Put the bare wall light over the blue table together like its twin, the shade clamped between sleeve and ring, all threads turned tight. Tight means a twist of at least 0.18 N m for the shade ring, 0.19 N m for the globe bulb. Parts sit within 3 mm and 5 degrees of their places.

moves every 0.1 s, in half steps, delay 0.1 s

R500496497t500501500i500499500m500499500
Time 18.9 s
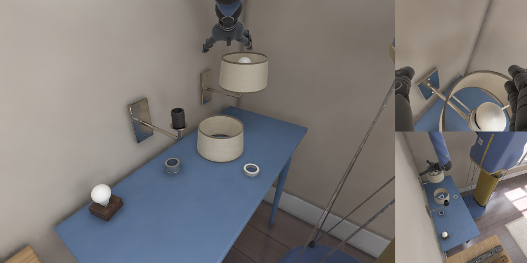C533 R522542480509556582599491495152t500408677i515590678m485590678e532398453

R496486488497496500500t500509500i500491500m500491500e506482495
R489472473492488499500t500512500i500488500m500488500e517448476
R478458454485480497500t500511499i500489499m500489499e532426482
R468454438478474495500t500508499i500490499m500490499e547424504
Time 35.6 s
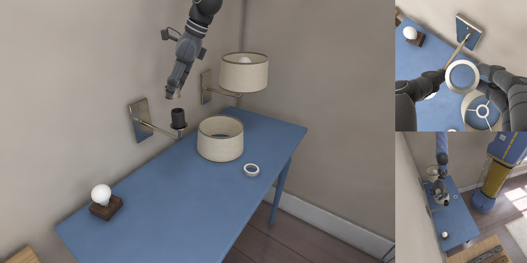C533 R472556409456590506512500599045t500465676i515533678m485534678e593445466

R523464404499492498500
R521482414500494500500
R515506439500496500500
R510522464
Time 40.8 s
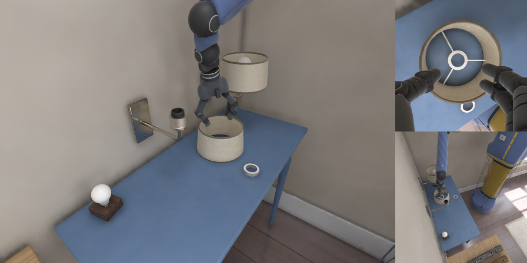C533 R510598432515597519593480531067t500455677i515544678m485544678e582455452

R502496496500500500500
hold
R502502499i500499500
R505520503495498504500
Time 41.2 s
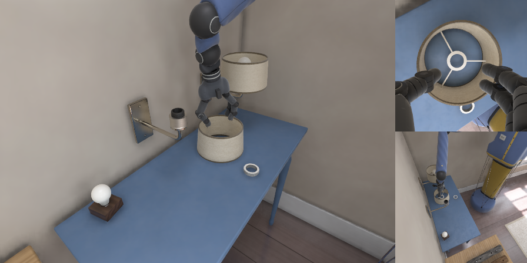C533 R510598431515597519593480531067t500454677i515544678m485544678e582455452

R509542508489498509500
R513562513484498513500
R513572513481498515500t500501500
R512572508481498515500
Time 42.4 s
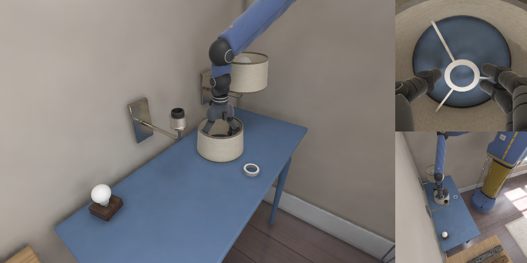C533 R513627435500600500594500535066t500455677i515543678m485544678e594474466

Rt500504500i500496500m500496500
Rt500512500i500488500m500488500
Rt500512500i500488500m500488500
Rt500511500i500489500m500488500
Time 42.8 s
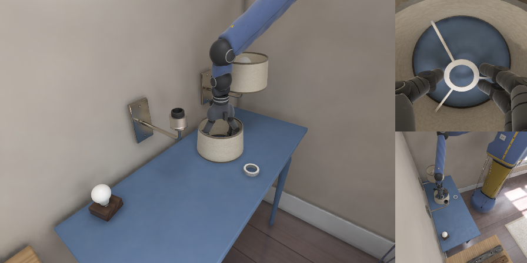C533 R513627435500600500594500535054t500461677i515538678m485538678e594474466

Rt500502499i500499499m500500499
Rt500505498i500496498m500498499
Rt500509497i500494498m500495498
hold
Rt500510498i500492499m500493499
hold
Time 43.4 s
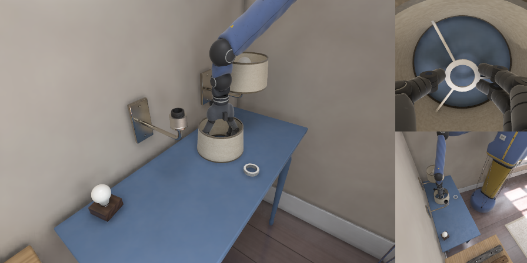C533 R513627435500600500594500535052t500463677i515537678m485537678e594474466

hold
R501474494
R494454487
R479452461e479480481
R469462435e462488459
R468446425e462480459
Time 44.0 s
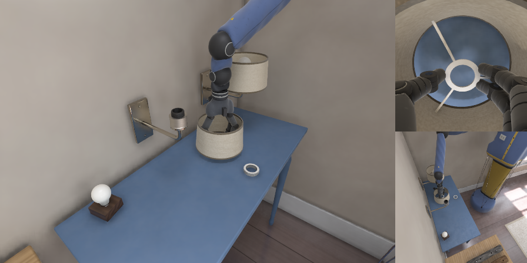C533 R510620429499600500594501535052t500463677i515537678m485537678e591470463

R474418439e474462474
R486396457500498500500e489446493
R498388476e498436504
R506384485499498498500e507436512
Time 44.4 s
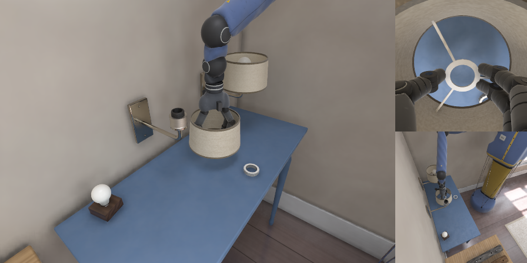C533 R505606419499600500594501535052t500463677i515537678m485537678e589461461

R507382489499496498500e511434514
R509384492
R507382492
R508386491500498497500
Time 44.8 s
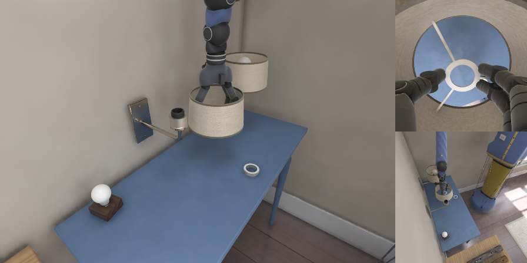C533 R506579417499600500593501537051t500463677i515537678m485537678e593443466

R503382487500496497500
R491386479502496499500
R478396466502496499500e485446468
R453424448e462462443
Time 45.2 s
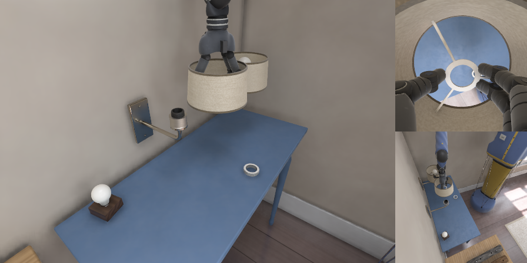C533 R506556414499600500592501539051t500463677i515537678m485537678e594430465

R429452434499496498500e442484421
R415488427e429510408
R417512428e428526404
R423524433501498502500e435532406
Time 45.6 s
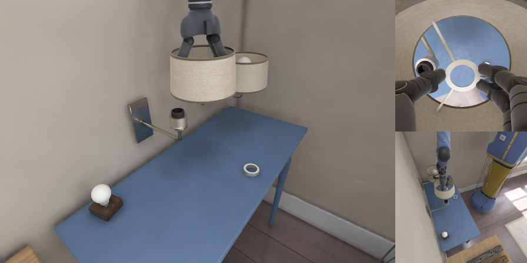C533 R493548403500600500591500541051t500463677i515537678m485537678e585428452

R432528441501496502500
R449528456
R466528471
R486518486
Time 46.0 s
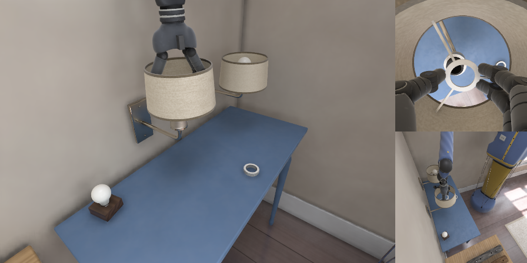C533 R478555390501600500590499543051t500463677i515537678m485537678e572435432

hold
hold
R502498499
R500500497
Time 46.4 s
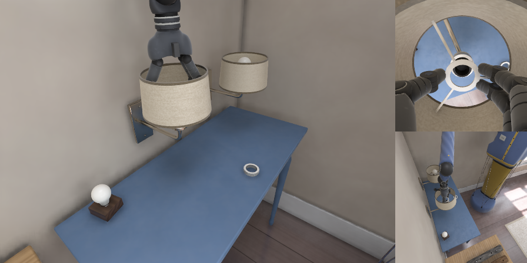C533 R476557389500600500590500543051t500463677i515537678m485537678e571436432

R502516496
R503530497
R504536499
R503530500
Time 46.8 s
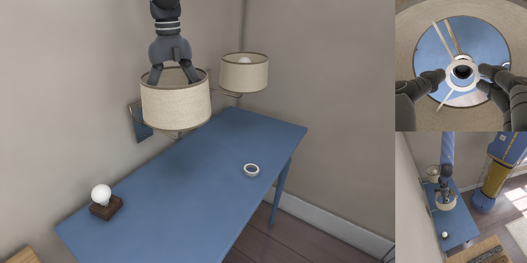C533 R476562389500600500590500543051t500463677i515537678m485537678e571440431

R502522499
R502518496
R502516496
R503514497
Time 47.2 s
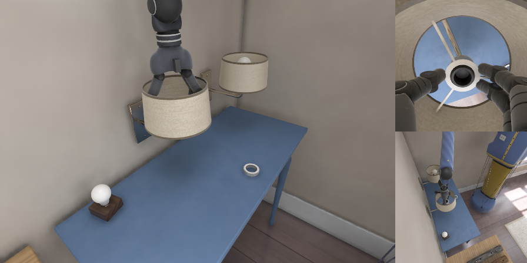C533 R476567389500600500590500543051t500463677i515537678m485537678e570442431

R503506497
hold
hold
R502502499500504500500t500507499i500493499m500495499
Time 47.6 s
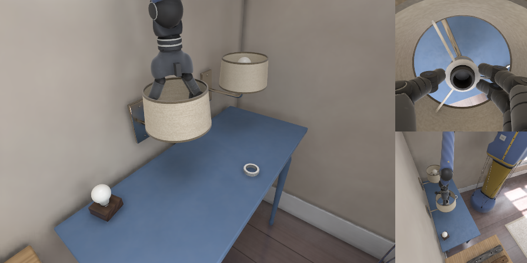C533 R476569389500600500590500543051t500463677i515537678m485537678e570444431

R502502499500508500500t500502500i500498500m500498500
R503498497500508500500t500499500i500501500m500501500
R503492497t500498500i500502500m500502500
R503472497500496500500t500497500i500504500m500503500
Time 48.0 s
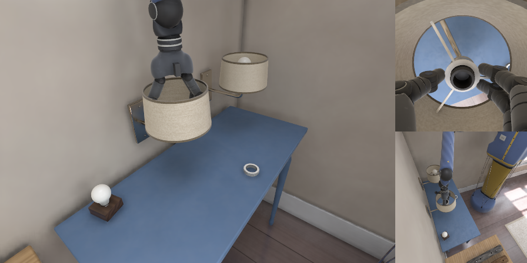C533 R476569389500600500592500539054t500461677i515538678m485538678e570444431

R502444496500492500500t500500499i500501500m500501500
R502412496500492500500t500495500i500505500m500505500
R506396498t500493500i500506500m500506500
R510386500t500493500m500506500e511436501
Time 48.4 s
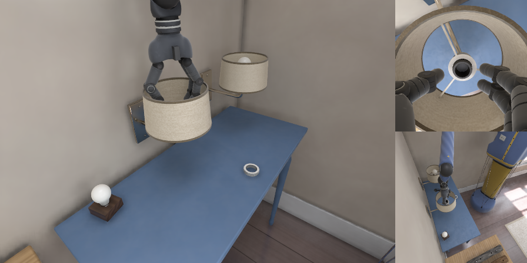C533 R476556389500600500590500543060t500458676i515541678m485541678e572438432

R523392500e518430506
R552416504e530426525
R584450509502498499500e544442552
R605480513e551466570
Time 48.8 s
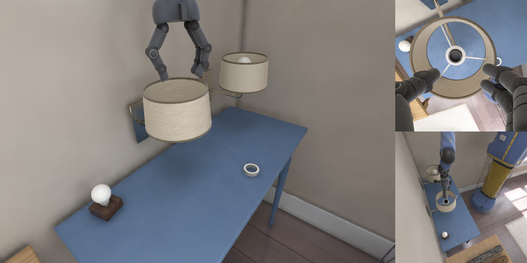C533 R486536390499600500590501544070t500453676i515546678m485546678e580418441

R611504513e550492575
R612516512e549504574
R611518511e548508569
R611516511497498497500e550510568
